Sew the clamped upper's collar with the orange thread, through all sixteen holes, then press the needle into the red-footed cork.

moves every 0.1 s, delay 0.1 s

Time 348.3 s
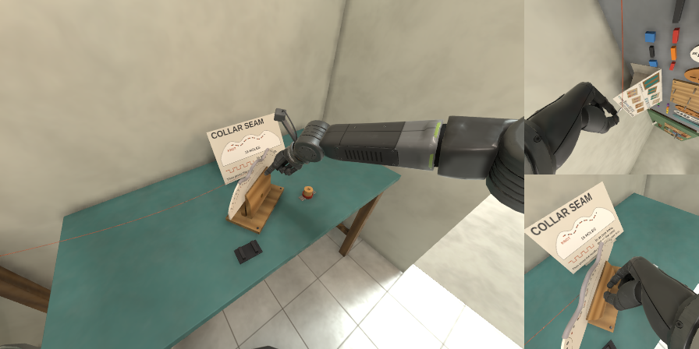C540 R505593370434575505541531586001t515535624i516558626m506544574r490540566l479539560e581528292 L262545251423515438547447429000t515461624i517447626m507456570r491460562l479461556e374526222 E514535

L544503539509494485500
L546504539508495485500
L546504539508495485500
L546505538508495485500
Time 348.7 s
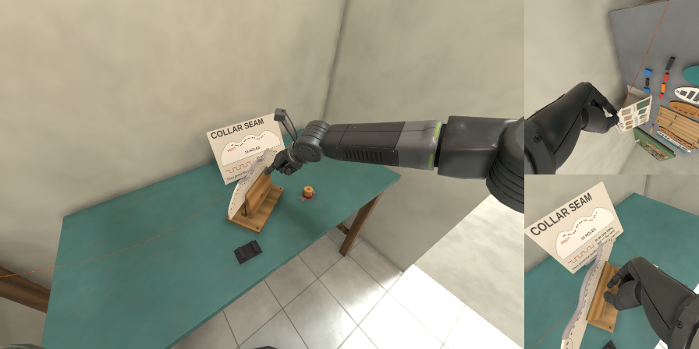C540 R505593370434575505541531586001t515535624i516558626m506544574r490540566l479539560e580528291 L279548267433538436541447426000t515461624i517447626m507456570r491460562l479461556e374522225 E514535

L547505537508495485500
L547506537507495485500
L547508536507496485500
L547510536507496486500
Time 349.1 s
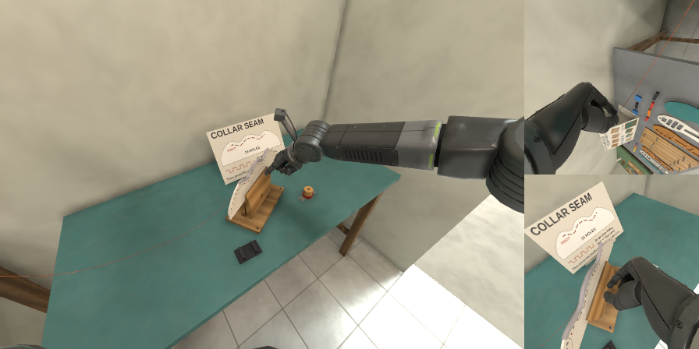C540 R505593370434575505541531586001t515535624i516558626m506544574r490540566l479539560e580528291 L298551282447557437535447423000t515461624i517447626m507456570r491460562l479461556e373521230 E514535

L547510535507495487500
L547511534507495487500
L547512534507495487500
L547514534506495487500
